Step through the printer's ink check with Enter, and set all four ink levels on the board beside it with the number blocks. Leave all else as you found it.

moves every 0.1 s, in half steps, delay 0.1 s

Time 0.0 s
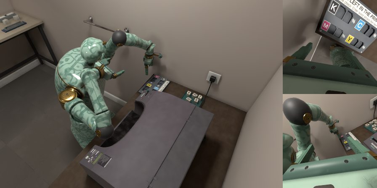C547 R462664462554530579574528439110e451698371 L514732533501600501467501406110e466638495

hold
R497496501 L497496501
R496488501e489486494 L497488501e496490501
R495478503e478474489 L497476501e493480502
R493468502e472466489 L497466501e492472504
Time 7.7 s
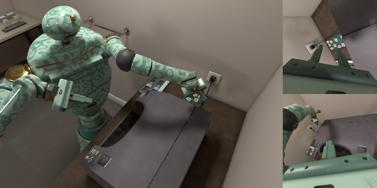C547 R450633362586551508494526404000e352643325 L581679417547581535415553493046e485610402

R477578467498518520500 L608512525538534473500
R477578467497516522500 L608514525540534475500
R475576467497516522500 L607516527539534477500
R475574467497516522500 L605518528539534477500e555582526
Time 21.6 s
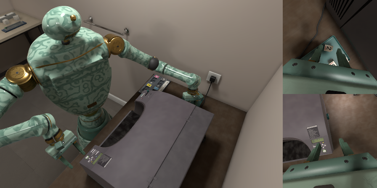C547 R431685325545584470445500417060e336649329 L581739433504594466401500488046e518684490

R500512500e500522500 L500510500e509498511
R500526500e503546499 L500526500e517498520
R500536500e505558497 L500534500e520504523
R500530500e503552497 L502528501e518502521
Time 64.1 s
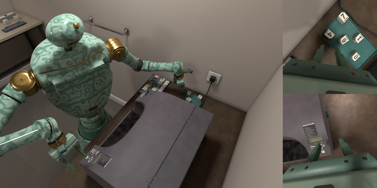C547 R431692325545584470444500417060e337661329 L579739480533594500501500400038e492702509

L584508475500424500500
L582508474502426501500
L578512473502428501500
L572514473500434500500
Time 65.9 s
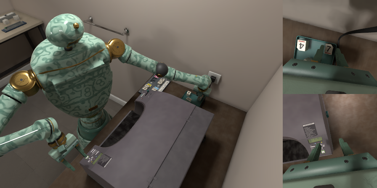C547 R431692325545584470445500417060e337661329 L610748473519594528583500444038e530679468

L498514499
hold
L500500500
L500500500500500500462
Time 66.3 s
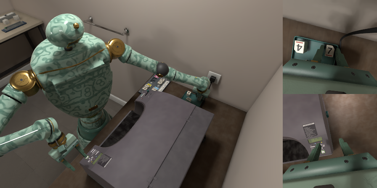C547 R431692325545585470445500417060e337661329 L609752473519594529583500444038e530678467

hold
hold
hold
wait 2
L499480502
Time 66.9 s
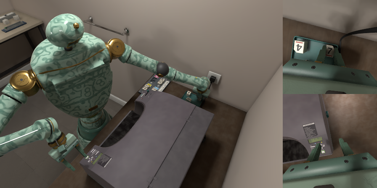C547 R431692325545585470445500417060e337661329 L610752473519594529583500444025e531677466

L497464501
L484456510500508500500
L471454518500516500500
L450462530500524500500
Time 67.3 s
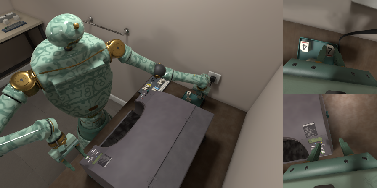C547 R431692325545585470445500417060e337661329 L608746473520594528582500442025e527684472

L430472540499534502500
L414480550501544503500e413562593
L404484557502550501500e402548601
L397488559502552501500e394536600
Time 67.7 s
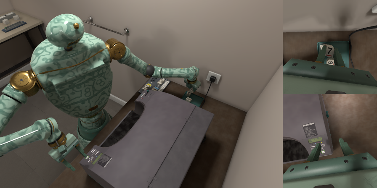C547 R431692325545585471445500417060e337661329 L592739482528594521561500421025e511699489

L392492559502554501500
L393496558501556503500
L395496558499556502500
L395500558499554502500
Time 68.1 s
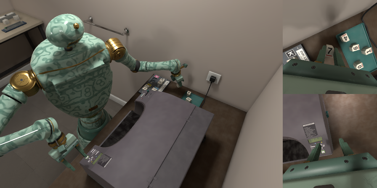C547 R431692325545585470445500417060e337661329 L569737494534594509525501403025e487704509

L393502558500554500500
L393504558500556500500
L390508559500556500500e378468532
L393512558502556501500e382466518
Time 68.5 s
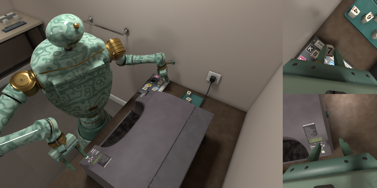C547 R431692325545585470445500417060e337661329 L546738506534594495484500401025e461700523

L398516555502554501500e396464508
L408520550500546500500e414470499
L431528538500534500500e440484491
L457532524500522500500e468496488
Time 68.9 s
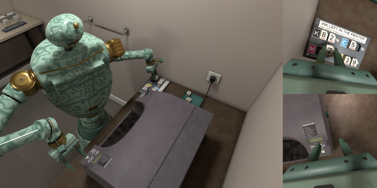C547 R431692325545585470445500417060e337661329 L525742517530594483450500414025e438693524

L482532511500512500500e489506488
L494528504e499510489
L500516500501500503500e502508494
hold
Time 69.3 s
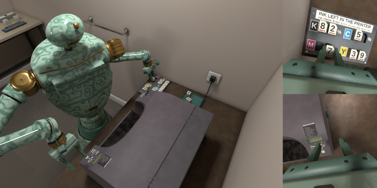C547 R431692325545585470445500417060e337661329 L521748519528594481443500418025e434693522

L500498500
hold
hold
L504500501
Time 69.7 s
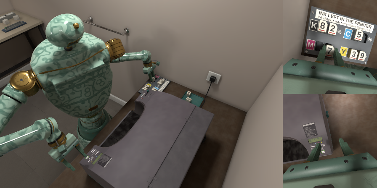C547 R431692325545584470445500417060e337661329 L521748519528594481443500418025e434693522

L505500504
L503502503
L499502502
L497504501
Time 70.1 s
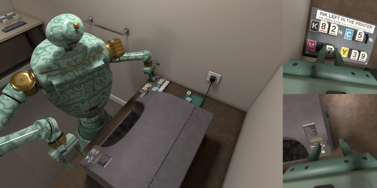C547 R431692325545584470445500417060e337661329 L522749519528594481443500418025e435694522

L499504502
L505506497
L510510495
L505516497
